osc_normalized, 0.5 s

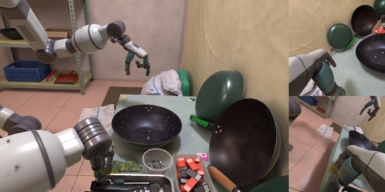R 536 -70 23, -1 -7 -100, 6 100 -7, 23, tips 21 36 154, 30 79 155, 5 79 155. L 611 442 220, 0 1 -100, -100 -1 0, 57, tips 21 -5 153, 21 -110 154, 9 -54 92. Camera 706 -559 575, -5 89 -44, 100 7 3

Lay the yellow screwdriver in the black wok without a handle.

[-0.020, 0.002, 0.079, 0.000, 0.000, 0.000, 0.88, 0.009, 0.052, -0.021, -0.006, -0.031, -0.011, 0.003, -0.013, -0.005, 0.000, 0.000, 0.000, 0.000, 0.000, 0.000, 0.05, 0.000, 0.000, 0.000, 0.000, 0.000, 0.000, 0.000, 0.000, 0.000]
